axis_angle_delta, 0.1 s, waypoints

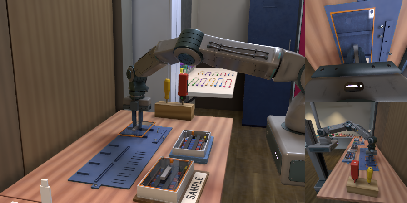R 676 -265 39, 1 0 -100, -100 7 -1, 13. Base. Camera 326 1020 470, 21 -95 -24, -98 -21 0

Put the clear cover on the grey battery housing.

position: -3.1 1.2 1.3; rotation: 0.29 0.95 0.05 0.7; gripper: 0.6
base: 0.0 0.0 0.0
